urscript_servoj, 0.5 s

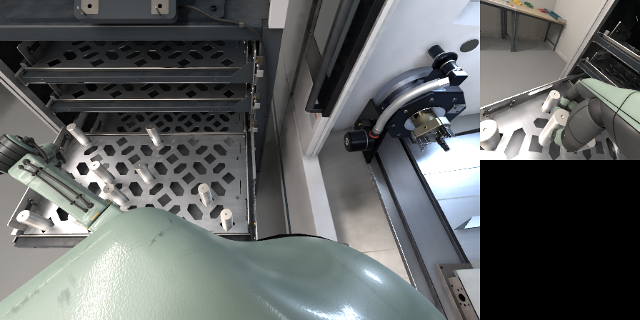R joints -105 42 77 -10 -85 33, -105 719 182, -17 -1 -99, 28 96 -6, 29, tips 19 33 148, 31 81 150, 7 81 150, -13 52 67. Torso joints 658. Base. Head 45 57. Camera 79 52 811, 39 38 -84, 71 -71 0
servoj([-1.8358, 0.7339, 1.3381, -0.1832, -1.4922, 0.5684])
rq_move(190)
set_thumb([0.019, 0.033, 0.148])
set_index([0.031, 0.081, 0.150])
set_middle([0.007, 0.081, 0.150])
set_ring([-0.013, 0.052, 0.067])
set_torso([0.658])
set_base([0.000, 0.000, 0.0000])
set_head([0.7842, 0.9964])

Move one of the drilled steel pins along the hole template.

servoj([-1.8662, 0.7014, 1.3552, -0.1959, -1.4983, 0.5699])
rq_move(222)
set_thumb([0.022, 0.057, 0.141])
set_index([0.029, 0.070, 0.147])
set_middle([0.008, 0.068, 0.145])
set_ring([-0.013, 0.051, 0.067])
set_base([0.000, 0.000, -0.0002])
